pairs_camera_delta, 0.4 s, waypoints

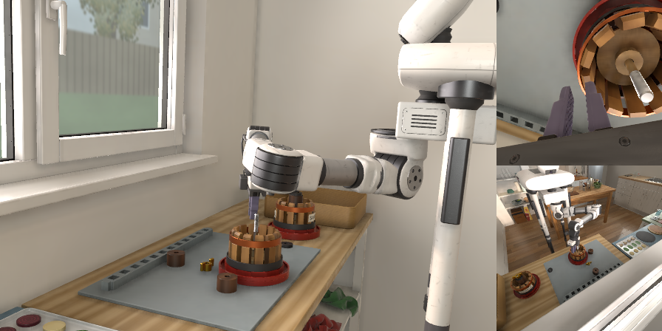R 13 137 1386, -7 95 30, 13 31 -94, 16. Base. Camera 494, 5 -99 -14

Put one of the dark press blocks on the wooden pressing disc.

position x=-14 y=-42 z=-54 rotation rx=-2.1 ry=-4.9 rz=-1.2 grip=+18
